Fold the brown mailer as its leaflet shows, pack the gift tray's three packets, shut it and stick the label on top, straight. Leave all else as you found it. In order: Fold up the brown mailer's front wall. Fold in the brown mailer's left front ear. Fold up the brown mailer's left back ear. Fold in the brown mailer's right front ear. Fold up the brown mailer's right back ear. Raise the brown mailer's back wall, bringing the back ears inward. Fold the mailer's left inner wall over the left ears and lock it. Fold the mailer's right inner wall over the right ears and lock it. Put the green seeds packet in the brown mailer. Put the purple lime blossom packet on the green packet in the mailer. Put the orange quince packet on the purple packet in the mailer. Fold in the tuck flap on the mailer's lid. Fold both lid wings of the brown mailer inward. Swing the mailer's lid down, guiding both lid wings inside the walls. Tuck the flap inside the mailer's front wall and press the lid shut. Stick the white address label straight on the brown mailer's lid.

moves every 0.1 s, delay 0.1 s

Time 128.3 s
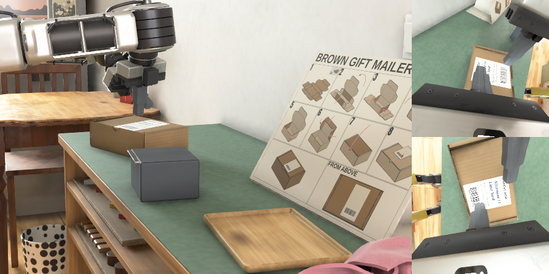C512 R462559612490597524572491569000e477508528 L465557632558557442429500430000e363527668

R521480452500500500540 L442482504
R521485453500500500540 L442486503500501500540
R518488459500500500540 L445488503500501501540
R515491466499500500540 L449489503499501501540
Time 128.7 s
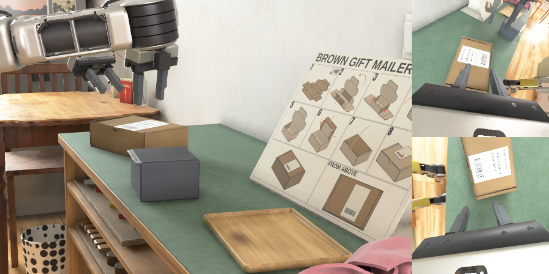C512 R471550592490596525572490568067e479505509 L441549634558557442429501429057e340523673

R509494481499500500530 L455490502499501500540
R503498494 L463493502500501500527
L479496501
L493499500
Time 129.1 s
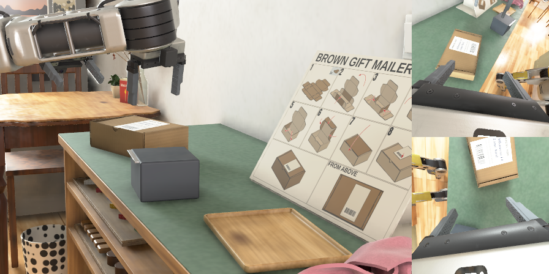C512 R474548585490597524572490568110e478506500 L424545635558557442429501429110e321520671

hold
hold
hold
hold
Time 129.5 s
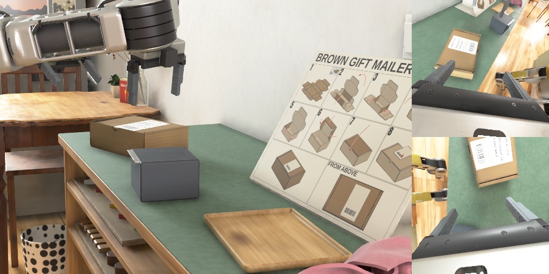C512 R474548585490597524572490568110e478506500 L423545635558557442429500430110e320520671

hold
hold
hold
hold
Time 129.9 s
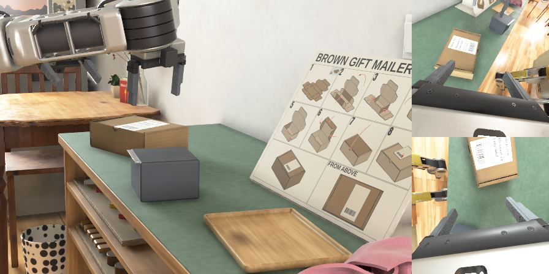C512 R474548585490597524572490568110e478506500 L423545635557557442429500430110e320520671

hold
hold
hold
hold
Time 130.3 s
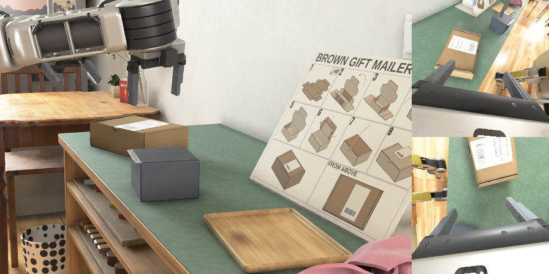C512 R474548585490597524572490568110e478506500 L423545635557557442429500430110e320520671

done
